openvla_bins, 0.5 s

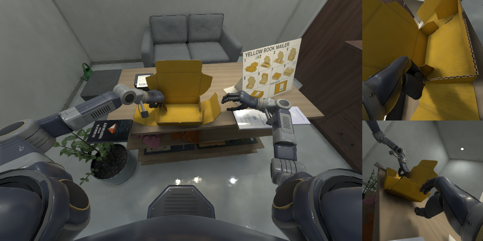R 243 -82 644, -73 17 66, -61 -61 -51, 47, tips 15 15 125, 23 78 125, 7 78 125, -10 40 66, -21 39 60. L -123 -82 694, -1 32 95, -85 49 -18, 0, tips 21 -44 80, 17 -48 125, 6 -43 74, -10 -41 66, -22 -39 60. Base. Head 0 54. Camera 553, 0 -58 -81

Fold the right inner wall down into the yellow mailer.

89 136 123 130 111 118 125 128 128 128 128 128 128 128 128 128 128 128 128 128 128 128 128 128 128 128 128 128 0 128 128 128 128 128 128 128 128 128 128 128 128 128 128 128 128 128 128 128 128
